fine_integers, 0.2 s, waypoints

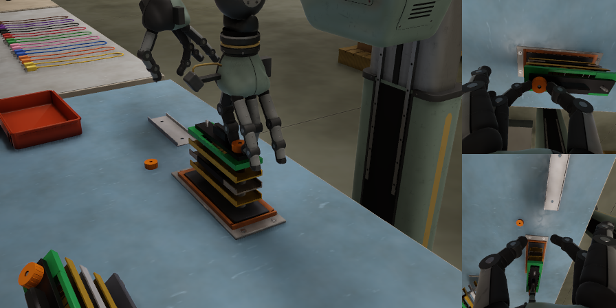R 426 -154 183, 1 1 -100, -99 -17 -1, 38, tips 0 -29 145, 23 96 135, 0 27 146, -23 103 129. L 427 129 139, 1 0 -100, 0 -100 0, 20, tips 0 20 145, 23 -83 143, 0 -17 146, -23 -83 143. Base. Camera 813 776 488, -44 -78 -45, -87 50 -1
42615,-15375,18324,-23924,20181,43,3810,0,-2884,14475,2303,9582,13497,0,2696,14627,-2303,10250,12891,42737,12908,13907,-31378,62,-127,1998,0,2031,14462,2303,-8282,14284,0,-1736,14644,-2303,-8297,14272,0,0,0

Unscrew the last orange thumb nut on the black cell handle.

42604,-15325,18250,-24024,20071,54,3963,0,-2993,14461,2303,9974,13141,0,2788,14617,-2303,10139,13046,42774,12918,13978,-30421,-7681,-145,547,0,469,13866,2303,-7846,14477,0,712,13567,-2303,-7860,14514,0,-11,0
